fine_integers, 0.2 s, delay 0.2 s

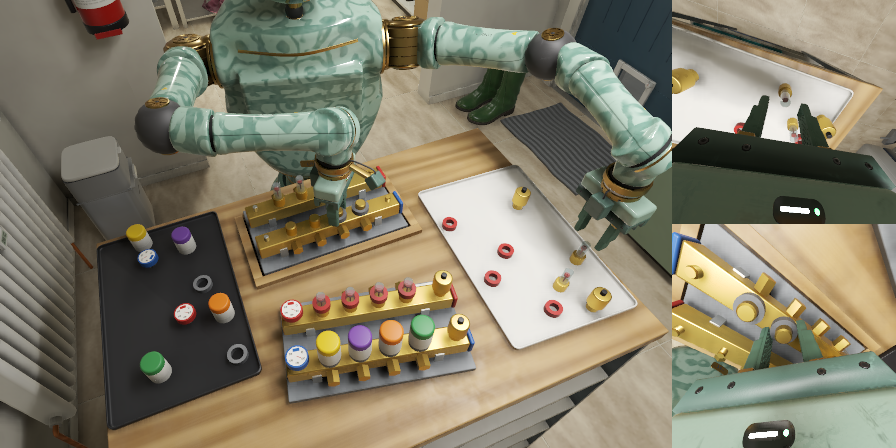R 460 46 72, 0 0 -100, 91 -41 0, 35. L 586 510 85, 0 0 -100, 95 32 0, 41. Base. Camera 1056 15 767, -63 3 -78, 10 99 -4
45995,4571,7213,26300,17101,30,3469,58628,51007,8505,18274,25498,3,4098,0,0,0

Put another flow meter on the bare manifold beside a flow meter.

45980,4568,7195,26299,17099,43,4642,58993,50802,3449,16181,26907,-29,4098,-10,-6,-2
